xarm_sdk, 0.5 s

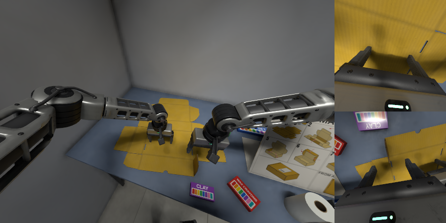R 319 -151 111, 2 13 -99, 16 98 13, 80. L 438 6 15, 0 0 -100, 16 99 0, 100. Base. Head -4 45. Camera 120 -5 543, 71 -5 -70, -7 -100 0
right.set_servo_cartesian([318.6, -151.1, 110.9, 172.3, 0.2, 170.9])
right.set_gripper_position(616)
left.set_servo_cartesian([438.1, 6.3, 14.8, -180.0, 0.2, 170.6])
left.set_gripper_position(771)
base.move(0.0, 0.0, 0.0)
head.move(-4.1, 44.6)

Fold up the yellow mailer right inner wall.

right.set_servo_cartesian([367.2, -243.7, 107.6, 174.1, 0.2, 171.0])
left.set_servo_cartesian([436.2, 6.3, 5.8, -179.9, -0.1, 170.7])
left.set_gripper_position(773)
base.move(0.1, 0.2, 0.0)
